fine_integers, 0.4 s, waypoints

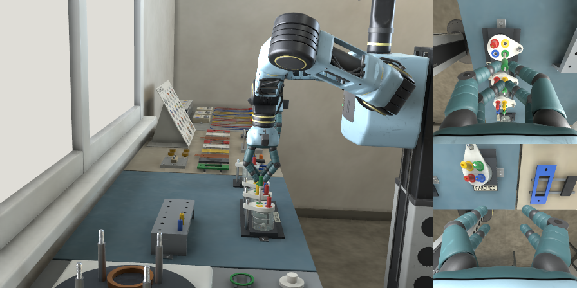R 320 -356 971, 0 0 -100, 9 -100 0, 55, tips 18 -35 131, 19 35 131, -19 36 131, -19 -35 131. L 344 104 948, 0 0 -100, 100 9 0, 7, tips 19 11 131, 19 -12 131, -19 -6 129, -19 7 129. Base. Camera 325 1374 1313, 11 -97 -22, -99 -12 3
31966,-35635,97140,-31366,-1477,-5,5459,1821,-3542,13119,1857,3537,13064,-1857,3571,13099,-1857,-3528,13091,34422,10411,94794,21245,23142,73,739,1875,1133,13090,1857,-1226,13075,-1857,-641,12898,-1857,736,12892,0,0,0

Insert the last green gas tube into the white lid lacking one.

31999,-35648,97124,-31368,-1477,2,5476,1817,-3542,13118,1857,3569,13067,-1857,3599,13101,-1857,-3559,13094,34525,10419,90588,21249,23166,214,0,1875,594,12905,1857,-413,12770,-1857,-431,12821,-1857,523,12815,4,-5,1
